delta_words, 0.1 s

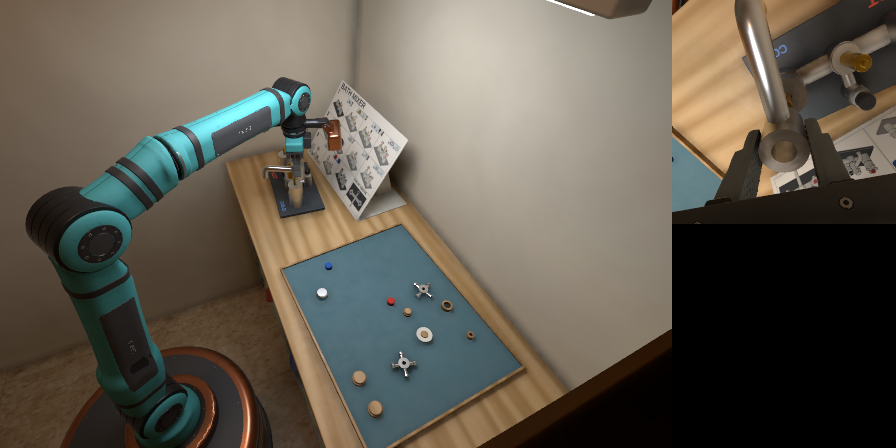R -113 658 856, 0 100 0, -4 0 100, 38. Camera 825, 0 73 69, 100 0 0

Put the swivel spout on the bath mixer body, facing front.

R left 24 up 8 away 57 ccw 11 close 11
